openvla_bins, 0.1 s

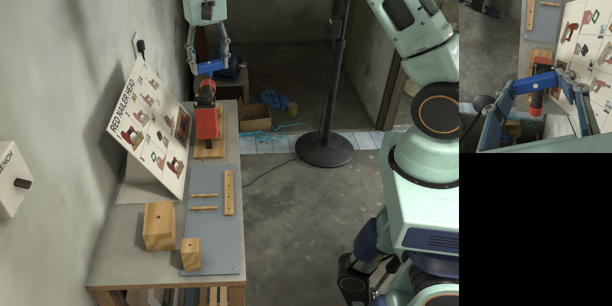R -55 -244 1023, 4 77 64, -92 27 -27, 75. Base. Camera 783, -4 -77 -64

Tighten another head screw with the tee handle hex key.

128 128 128 131 163 157 120 128 128 128
